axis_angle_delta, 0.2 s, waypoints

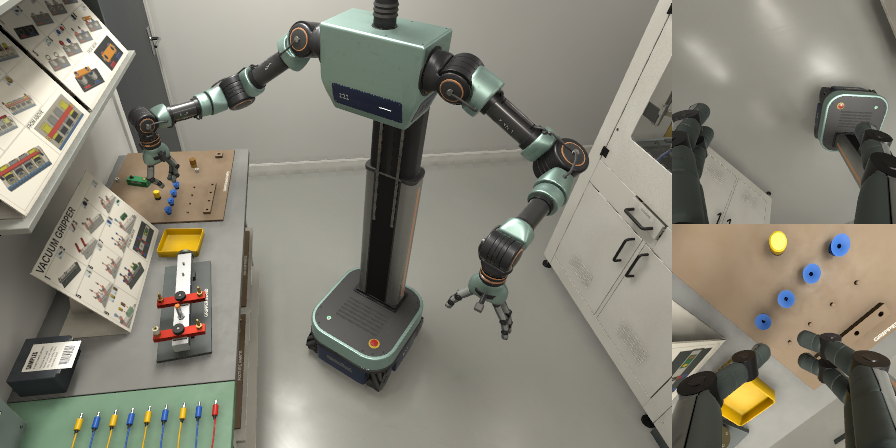R 444 -589 140, -7 1 -100, -100 3 7, 24, tips 0 -21 145, 12 20 146, -12 20 146. L 377 500 140, 0 0 -100, 0 -100 0, 126, tips 0 75 145, 12 -74 147, -12 -74 147. Base. Camera 1137 584 1046, -62 -42 -66, -57 82 1

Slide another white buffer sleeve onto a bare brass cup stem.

right position: 0.1 0.1 0.0; rotation: -0.91 0.23 0.35 0.2; gripper: 2.4; thumb: 0.0 0.0 0.0; index: 0.0 0.0 0.0; middle: 0.0 -0.1 0.0
left position: 0.0 0.1 0.0; rotation: -0.90 -0.41 0.11 0.1
base: -2.9 -1.4 -5.6
